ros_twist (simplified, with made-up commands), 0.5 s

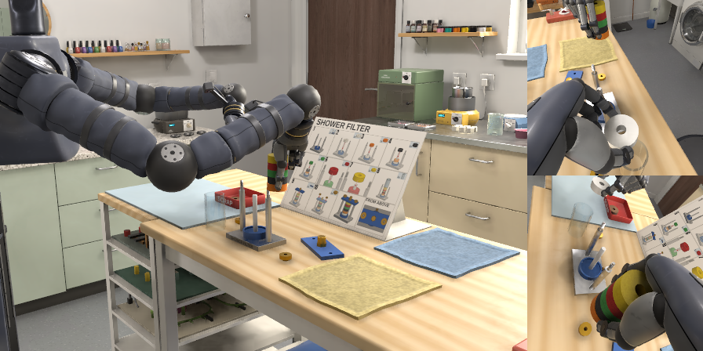R 579 -147 1042, -14 1 -99, 10 99 0, 35, tips 16 20 124, 22 71 125, 6 71 125, -10 43 56, -22 42 51. L 488 125 1041, -48 -24 -84, -45 89 0, 26, tips 15 -18 125, 14 -74 125, 7 -44 63, -10 -42 56, -22 -41 51. Base. Camera 290 -1450 1370, 19 96 -23, 98 -20 -2

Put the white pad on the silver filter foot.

right_twist: {linear: {x: 0.000, y: 0.000, z: 0.000}, angular: {x: 0.00, y: 0.00, z: 0.00}}
right_gripper: {position: 0.020}
right_thumb: {thumb_x: -0.003, thumb_y: 0.000, thumb_z: 0.000}
right_index: {index_x: 0.002, index_y: 0.000, index_z: 0.002}
right_middle: {middle_x: 0.000, middle_y: 0.000, middle_z: 0.000}
right_ring: {ring_x: 0.000, ring_y: 0.000, ring_z: 0.000}
right_little: {little_x: 0.000, little_y: 0.000, little_z: 0.000}
left_twist: {linear: {x: 0.082, y: -0.146, z: 0.004}, angular: {x: 0.00, y: 0.00, z: 0.00}}
left_gripper: {position: 0.011}
left_thumb: {thumb_x: 0.001, thumb_y: -0.002, thumb_z: -0.001}
left_index: {index_x: 0.000, index_y: 0.000, index_z: 0.000}
left_middle: {middle_x: 0.000, middle_y: -0.002, middle_z: -0.002}
left_ring: {ring_x: -0.002, ring_y: -0.002, ring_z: 0.000}
left_little: {little_x: -0.001, little_y: -0.002, little_z: -0.001}
cmd_vel: {linear: {x: 0.000, y: 0.000}, angular: {z: 0.000}}
